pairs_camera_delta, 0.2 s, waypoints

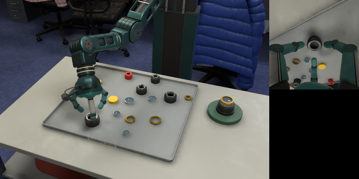R -156 81 1058, 2 80 60, -26 -58 78, 62, tips 0 -39 146, 34 20 146, -34 20 146. Base. Camera 755, -1 -80 -60

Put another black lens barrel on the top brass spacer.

position x=+0 y=+3 z=+2 rotation rx=-0.1 ry=-0.1 rz=+0.1 grip=+1 thumb thumb_x=+0 thumb_y=-1 thumb_z=+1 index index_x=-1 index_y=+0 index_z=+1 middle middle_x=+0 middle_y=+0 middle_z=+0 | base forward=+0 left=+0 turn_left=+0.0
